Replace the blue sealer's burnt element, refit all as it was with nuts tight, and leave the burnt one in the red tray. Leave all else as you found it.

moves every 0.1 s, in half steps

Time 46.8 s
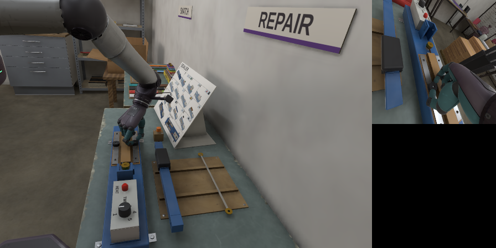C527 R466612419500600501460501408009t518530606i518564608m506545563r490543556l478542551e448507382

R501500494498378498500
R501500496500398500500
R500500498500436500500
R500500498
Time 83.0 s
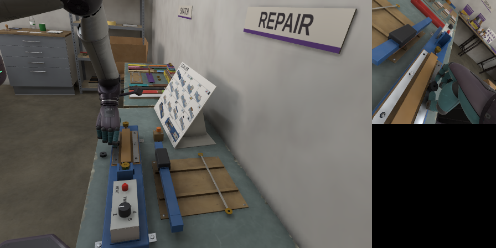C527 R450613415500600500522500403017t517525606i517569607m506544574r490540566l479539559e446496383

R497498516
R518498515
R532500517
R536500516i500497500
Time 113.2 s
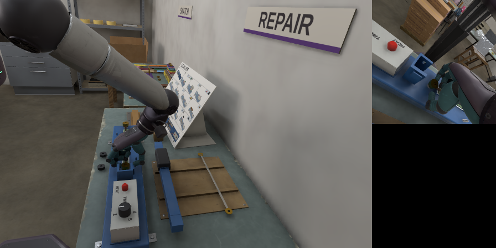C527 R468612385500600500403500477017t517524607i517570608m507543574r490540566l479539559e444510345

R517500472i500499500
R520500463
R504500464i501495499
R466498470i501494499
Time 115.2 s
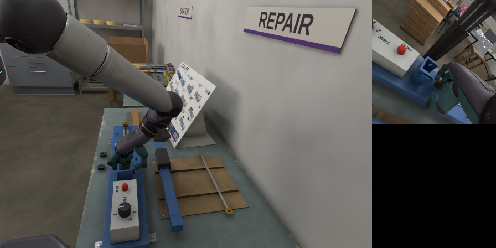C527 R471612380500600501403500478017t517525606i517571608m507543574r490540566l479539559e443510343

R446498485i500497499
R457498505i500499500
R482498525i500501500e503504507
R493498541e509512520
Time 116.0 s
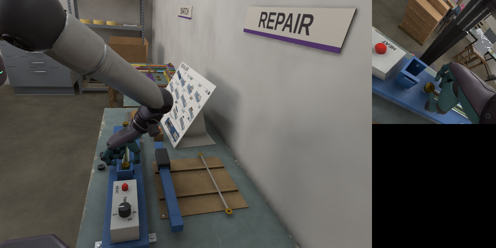C527 R463612387500600501403500477018t517523608i517569607m507543574r490540566l479539559e443508343

R546500514t497503498
R539500494t501500499
R517500472t502499500
R505498458
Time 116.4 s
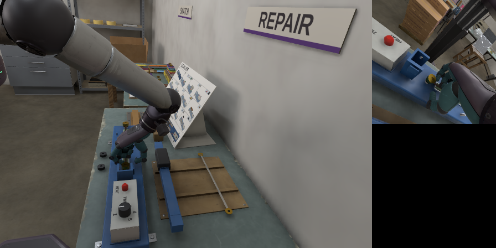C527 R469612388500600501403500478016t516525606i517569607m507543574r490540566l479539559e444511346

R507498455
R520498455
R504498462i501496499
R468498471i501495499
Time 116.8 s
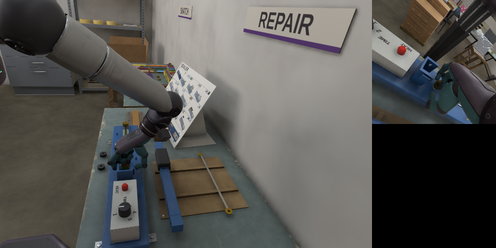C527 R471612380500600501403500478018t517524606i517571608m507543574r490540566l479539559e443510343

R446498485
R457498505i500499500
R479498527i500501500
R493500541
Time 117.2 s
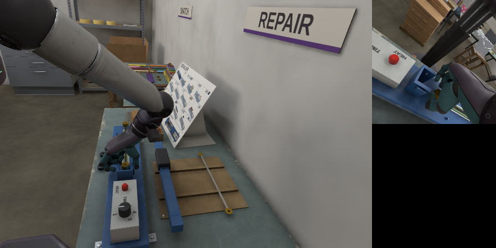C527 R465612380500600500403501478016t519524606i517568607m507543574r490540566l479539559e442508339

R488500547
R479500545t496502500
R490500539t494503499
R525498530t495504498
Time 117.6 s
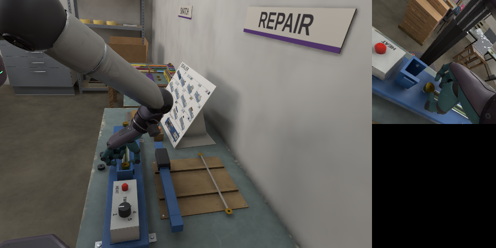C527 R463612387500600501403500477018t517523607i517569607m507543574r490540566l479539559e443508343

R548498514t497503498
R539498494t500501500
R514500474t502500500
R502498460t502499501
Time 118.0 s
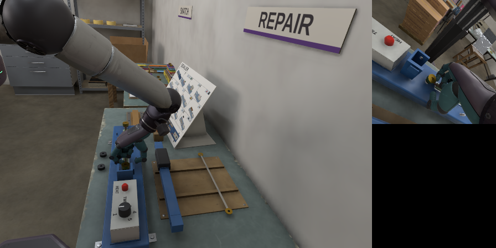C527 R469612388500600501403500477015t515526606i517569607m507543574r490540566l479539559e444510346

R507498455i500499500
R520500455
R504500460
R468500471i501494499
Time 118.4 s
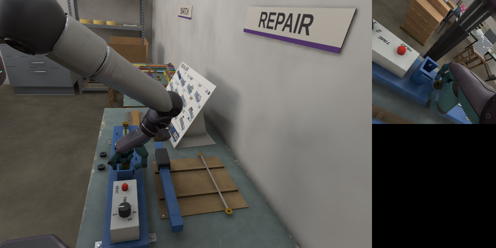C527 R471612380500600501403500478017t517525607i517571608m507543574r490540566l479539559e443510343

R446498485
R457498505i500499500
R480498525i500501500
R493498541
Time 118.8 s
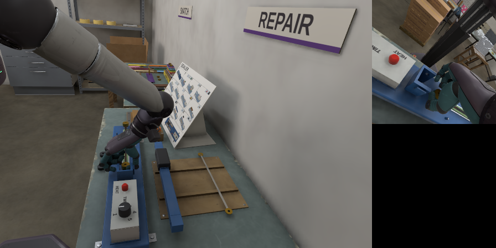C527 R465612379500600500403501477016t518525607i517568608m507543574r490540566l479539559e442508339

R500498538
R508498524t496501499
R511500508t495502499
R511500498
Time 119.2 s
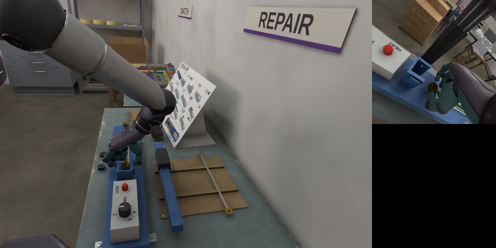C527 R466612384500600501403500478017t517524607i517569608m507543574r490540566l479539559e443508343

Rt498501499
Rt501500500
Rt501500500
R498498500
R500498502
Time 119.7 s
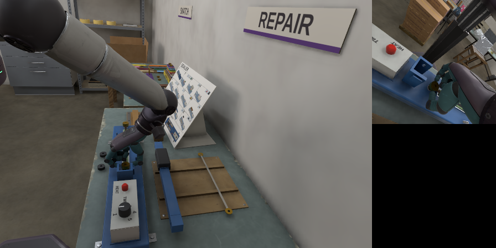C527 R467612384500600501403500477016t517525606i517569608m507543574r490540566l479539559e443509343

R507498509
R514500514
R516500501
R515500480
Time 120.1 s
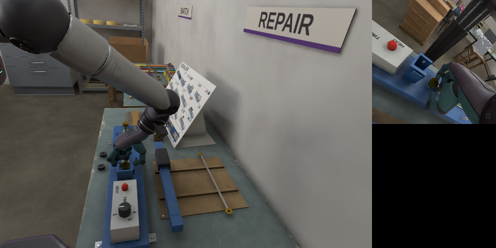C527 R469612385500600501403500477017t517525606i517571608m507543574r490540566l479539559e444510345

R518498466498500500500
R516500462
R487498468i500495498
R453500476500500500500i500495498
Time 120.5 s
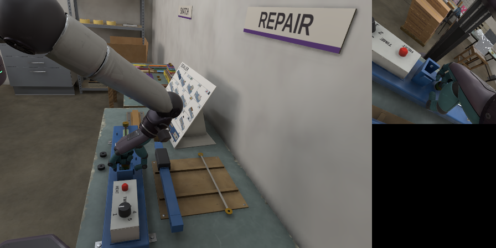C527 R470612379500600500403500477016t517525606i517569607m507543574r490540566l479539559e443510343

R448498494i500499500
R467498515
R489498533i500501501
R491498543i500501500
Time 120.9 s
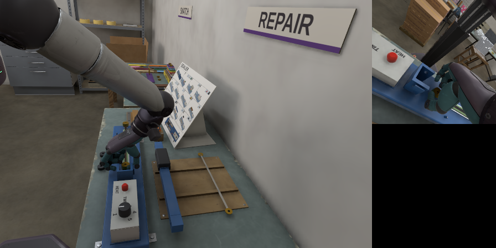C527 R465612380500600500403500478016t519524607i517568608m507543574r490540566l479539559e442508340

R483498546
R479498543t496502499
R506500537t495503498
R541500525t496504498
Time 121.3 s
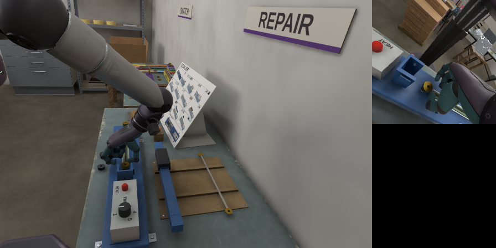C527 R464612388500600500403500477017t516525606i517569608m507543574r490540566l479539559e444508344

R548498504t499501499
R527500482t501500500
R508498465
R505498456
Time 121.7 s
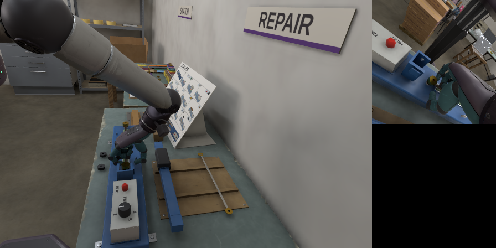C527 R469612386499600500403499477017t517525606i517572608m507543574r490540566l479539559e444510346

R514498454
R515500458i500496499
R485500465i501494499
R451500476
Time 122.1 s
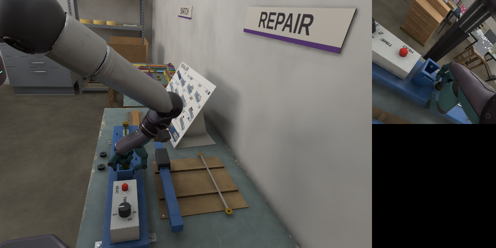C527 R470612379500600500403500477016t517525606i517568608m507543574r490540566l479539559e443509343

R448498496i500499500
R469496515i500501500
R490498535
R493500543
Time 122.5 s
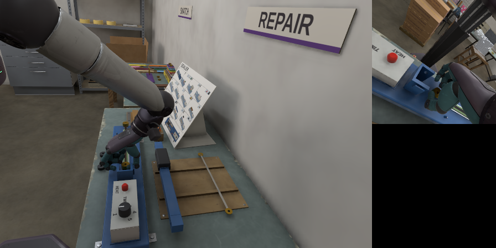C527 R465612381500600500403500478017t521524606i517569608m507543574r490540566l479539559e442507340

R483500546t497500500
R479500545
R504498537t494503499
R539498524t496503498
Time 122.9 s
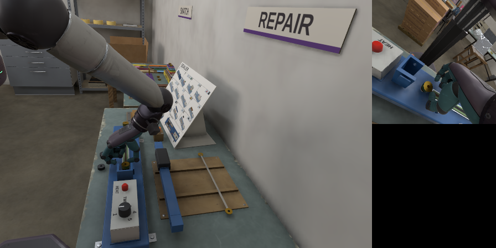C527 R463612387500600500403500477017t517524607i517569608m507543574r490540566l479539559e444508344

R548498504t499501499
R529500482t501500500
R508500465
R503498456
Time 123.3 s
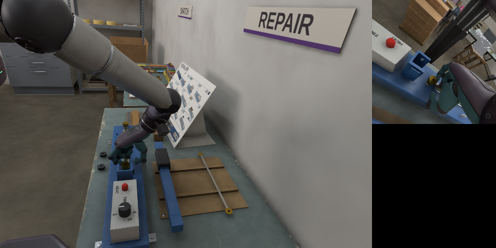C527 R469612386499600500403499477017t516525606i517571608m507543574r490540566l479539559e444510346

R514498454
R515500458
R487500466i501495498
R453500476i501495498e484486461
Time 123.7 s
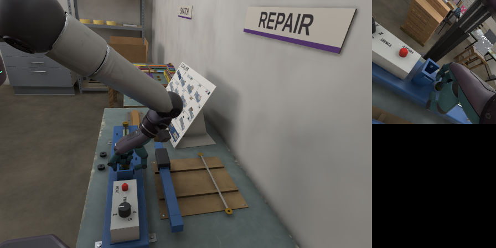C527 R470612379500600500403500477016t517525606i517569607m507543574r490540566l479539559e443509343

R448498496i500499500e488488472
R469496515e499498496
R488498535e507504517
R493498543i500501500e510508524
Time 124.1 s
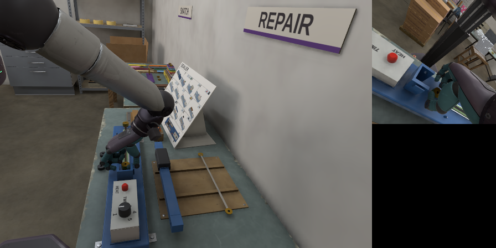C527 R465612380500600500403500478016t519524606i517568608m507543574r490540566l479539559e442508340

R483500546
R479500543
R504500537t495503499
R539498524t496503498
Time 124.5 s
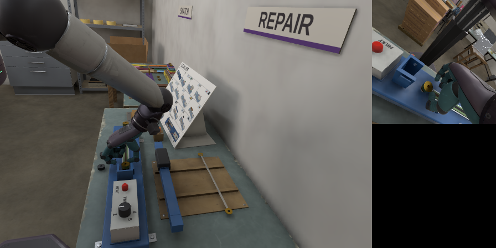C527 R464612388500600500403500477017t516525607i517569607m507543574r490540566l479539559e443509343

R548498504t499501499
R529500484t501500500
R508500465
R501498458
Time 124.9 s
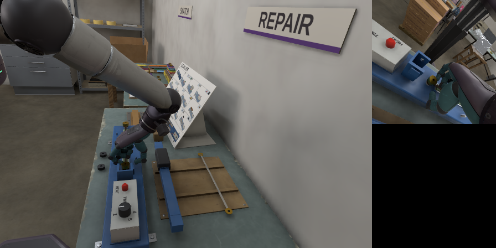C527 R469612386499600500403499477017t517525606i517571608m507543574r490540566l479539559e444510346

R493498468
R484498487i500496499
R481498503
Ri500497499
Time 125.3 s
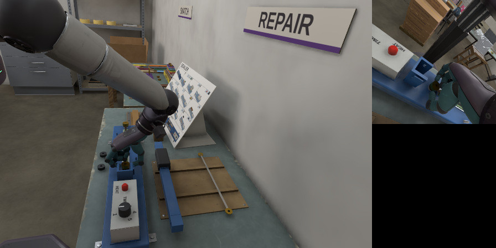C527 R467612383500600500403500477016t517525606i517569607m507543574r490540566l479539559e443509343

Ri500499500
Ri500501500
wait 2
R506500511
R514500516
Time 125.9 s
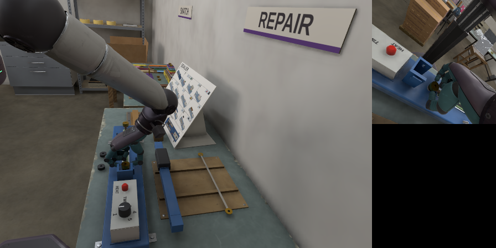C527 R467612383500600500403500477016t517525606i517569607m507543574r490540566l479539559e443509343

R515500505
R515498482
R518498466i500498500
R516498462i500496500
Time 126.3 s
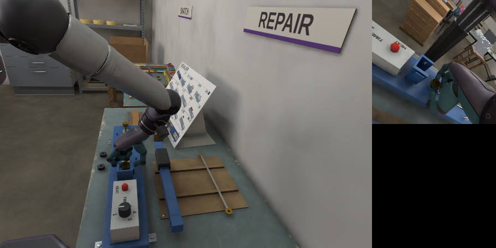C527 R469612383499600500403499477018t517525606i516573608m507543574r490540566l479539559e444510344

R485498465
R454498474i501494499
R448498494i500498499
R469498515i500500499
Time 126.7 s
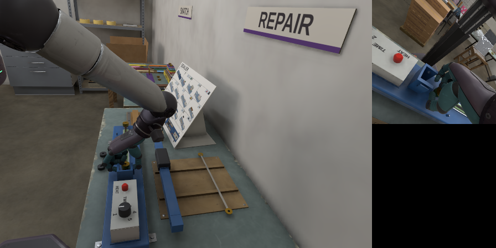C527 R465612379500600500403500477015t517525606i517567608m507543574r490540566l479539559e442508339

R488498535i500502500
R493498545
R483500546
R479500545t494502499
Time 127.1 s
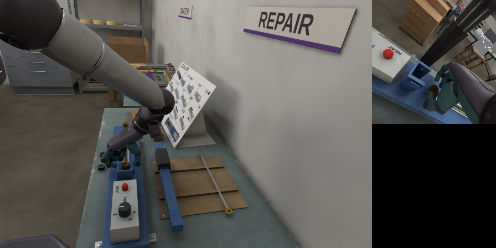C527 R465611384500600500402500478019t522522608i517569608m507543574r490540566l479539559e443508342

R504500537t493503498
R539498524t496504498
R548498504t499501499
R529500482t501500500
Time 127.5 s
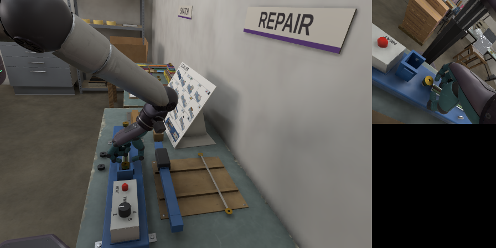C527 R468611389500600500403500477016t515526606i517569608m507543574r490540566l479539559e445510347

R508500465t502499500
R505498456
R513498456
R515498458i500496499
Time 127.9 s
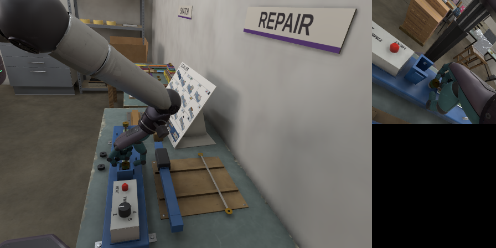C527 R469611383500600500403500477018t517525606i517573609m507543574r490540566l479539559e444510344

R485500467
R451500478i500495499
R448498496i500499500
R469498515i500501500
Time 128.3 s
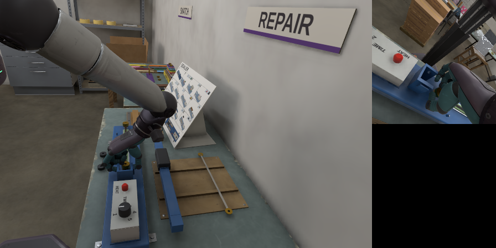C527 R465612379500600500403500477016t517525606i517568607m507543574r490540566l479539559e442507339

R490498535
R493500545
R481498545t497501500
R477500541
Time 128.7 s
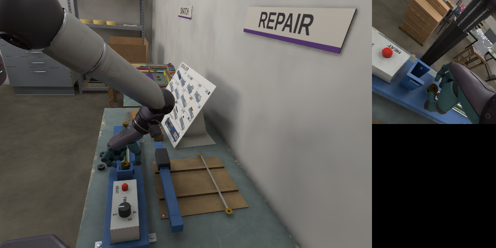C527 R465611384500600500403500478019t519522607i517569608m507543574r490540566l479539559e443508342

R505500531t496504499
R543500521t499502499
R550498504t500501500
R529500484t501499500
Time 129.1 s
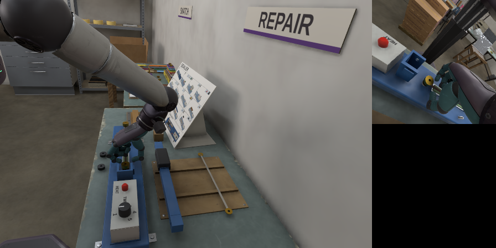C527 R468612389500600500403500477016t516526606i517569608m507543574r490540566l479539559e445510347

R508498465
R501498458
R493498470
R483500491i501497499
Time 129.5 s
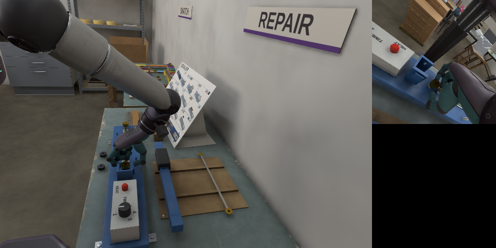C527 R469611383500600500403500477018t517525606i517572608m507543574r490540566l479539559e444509344

R481500505i500496499
R485498506
Ri500499500
Ri500501500
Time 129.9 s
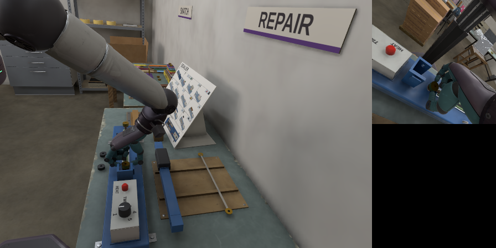C527 R467611384500600500403500477016t517524606i517568607m507543574r490540566l479539559e443508343

hold
hold
Rt501505500i501495500
Ri500495500
R498500500
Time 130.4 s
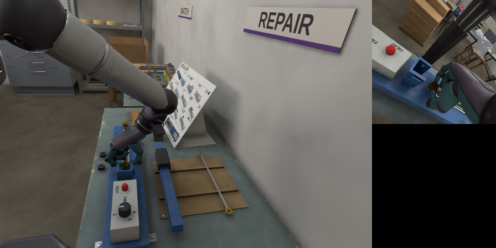C527 R467611384500600500403500477011t517528606i517565608m507543574r490540566l479539559e443508343

Rt500499500i499500500
Rt500500499i501498499m500500499r500500499
Rt500503498i501496498m500500497r500500497l501501498
Rt500505498i501494498
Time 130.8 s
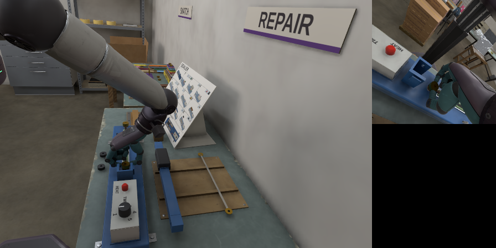C527 R467612384500600500403500477011t517528606i518565607m507543573r490540565l479539559e443508343

Rm500500497r500500497l501501497
R498498500500478500500t501505499i501494499m500500497r500500497
R496498497500436500500i501494498m500500497r500500497l500500498
R496496497500398500500t500506498m500500497r500500497l500500498
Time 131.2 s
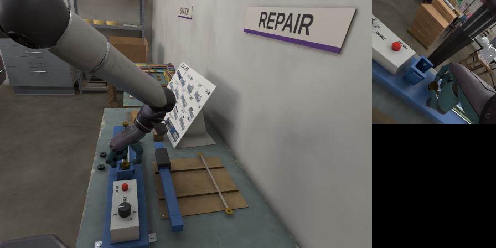C527 R466611384500600500409500459010t518529606i518564608m507543569r490540561l479540555e444508345

R496496497500376500500m500500497r500500497l500500498
R498492498500392500500m500500497l500501498
R498486498500432500500m500500497r500501497l500501498
R498480498500470500500e498482502
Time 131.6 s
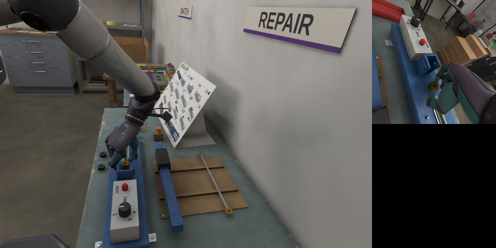C527 R466610383500600500444500417009t518529606i518564608m507543565r490541558l479541553e445502351

R498478500i501493497m500501498l500501498e497488495
R498476500m500501498r499501499e497492493
R498476500
R498480500
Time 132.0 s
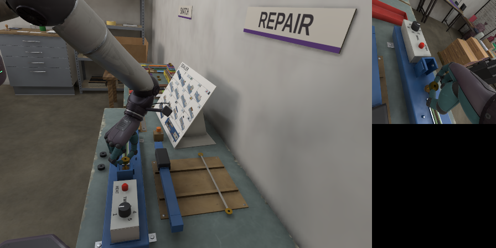C527 R466606383500600500446500416010t518529606i518564608m507544563r490542557l478542551e444500350

Rm500501499r500501499
hold
hold
R460490496500468500500
R422484492500436500500
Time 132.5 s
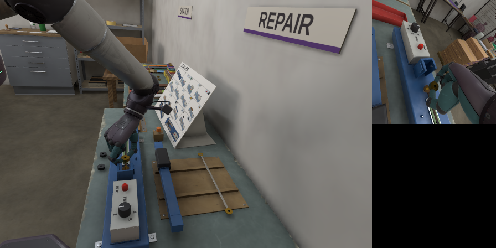C527 R466605383500600500448500415010t518529606i518564608m507545562r490542556l478542551e444498350

R388488488500410500500
R385504487500404500500
R412546490500408500500e505498519
R444586493500418500500e518542527
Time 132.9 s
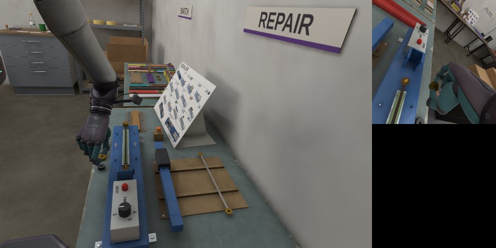C527 R448606381500600500499500400010t518529606i518564608m507545562r490542556l478542551e442490351

R474618498500446500500e527584533
R488624500500472500500e525598532
R496596499
R498562500500498500500
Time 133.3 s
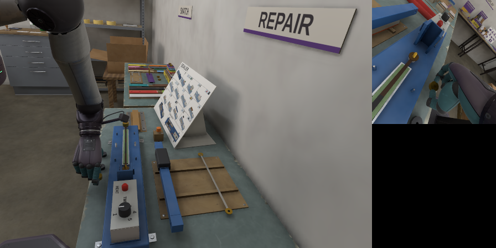C527 R445625381500600500523500403010t518529606i518564608m507545562r490542556l478542551e446504356

hold
hold
hold
hold
R498500500t500503499i501496499
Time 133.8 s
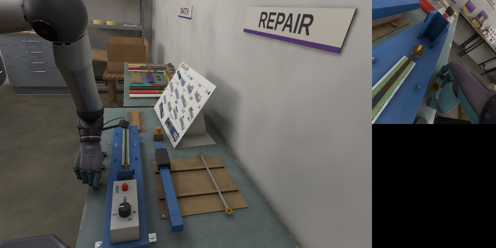C527 R445629381500600500523500403010t518529606i518564608m507545562r490542556l478542551e447507357

Rt501500500i500499500
Rt500498500i500502500
Rt499495501i499504499
Rt498493500i499507499m500499503r500499502l500499501
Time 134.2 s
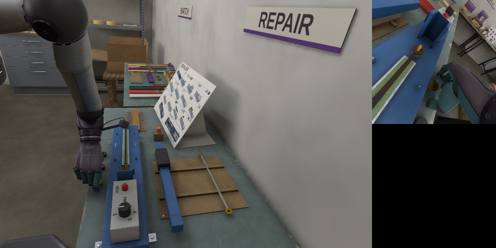C527 R445629381500600500523500403015t517526607i517567608m507545562r490542556l478542551e447507357

Rm500499506r500497503l501497503
Rt500498499i500503500r500498506l501498505
Rm500500506r500499504
R498484498m500500506r500500503
